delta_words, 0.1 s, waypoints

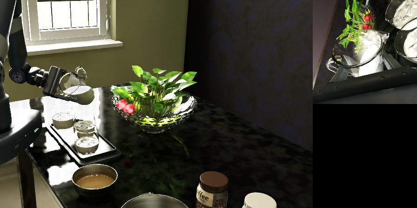R -288 478 1331, 97 26 0, -21 77 -60, 82. Camera 624, 2 37 93, 100 -4 0

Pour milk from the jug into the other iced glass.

R right 5 up 2 away 11 tipaway 1 close 10
